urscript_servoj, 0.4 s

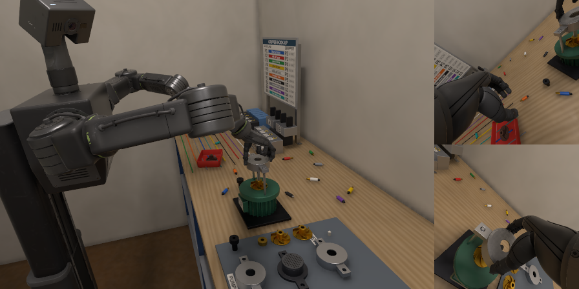R joints 101 18 -110 97 59 -67 89, 563 -3 196, 0 0 -100, 100 1 0, 68, tips 12 -2 105, 20 79 105, 5 80 105, -8 35 47, -18 36 43. L joints 106 78 -106 133 60 -68 62, 452 273 240, 0 0 -100, -100 0 0, 32, tips 12 -17 104, 20 -61 105, 5 -62 105, -8 -34 56, -18 -33 50. Torso joints 831. Base. Camera 285 -818 604, 17 91 -37, 97 -22 -9
servoj([1.7589, 0.3222, -1.9210, 1.6987, 1.0346, -1.1713, 1.5567]) # right
rq_move(38) # right
set_thumb([0.012, -0.002, 0.105]) # right
set_index([0.020, 0.079, 0.105]) # right
set_middle([0.005, 0.080, 0.105]) # right
set_ring([-0.008, 0.035, 0.047]) # right
set_little([-0.018, 0.036, 0.043]) # right
servoj([1.8545, 1.3622, -1.8527, 2.3259, 1.0469, -1.1803, 1.0856]) # left
rq_move(155) # left
set_thumb([0.012, -0.017, 0.104]) # left
set_index([0.020, -0.061, 0.105]) # left
set_middle([0.005, -0.062, 0.105]) # left
set_ring([-0.008, -0.034, 0.056]) # left
set_little([-0.018, -0.033, 0.050]) # left
set_torso([0.831])
set_base([0.000, 0.000, 0.0000])

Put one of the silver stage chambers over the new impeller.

servoj([1.6612, 0.2918, -1.9847, 1.6561, 0.9211, -1.1124, 1.6276]) # right
rq_move(85) # right
set_thumb([0.014, 0.028, 0.104]) # right
set_index([0.019, 0.063, 0.105]) # right
set_middle([0.005, 0.067, 0.104]) # right
servoj([1.8556, 1.3630, -1.8520, 2.3267, 1.0484, -1.1815, 1.0850]) # left
set_thumb([0.013, -0.017, 0.104]) # left
set_little([-0.018, -0.033, 0.049]) # left
set_base([0.000, 0.000, -0.0002])
